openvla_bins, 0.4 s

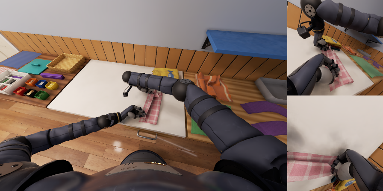R 60 -20 695, 90 39 20, -20 -6 98, 0, tips 17 42 123, 21 52 124, 6 45 62, -10 43 56, -22 42 51. L -4 122 587, 89 39 22, -26 85 -46, 0, tips 16 -48 121, 25 -56 126, 5 -54 125, -11 -43 56, -22 -42 51. Base. Head 0 53. Camera 1378, 0 -60 -80

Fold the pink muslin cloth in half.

128 128 128 128 128 128 0 127 124 129 128 131 129 128 128 129 128 127 129 128 128 128 127 129 129 128 129 128 1 127 132 130 128 125 129 128 124 129 128 129 129 128 128 129 128 128 128 128 128
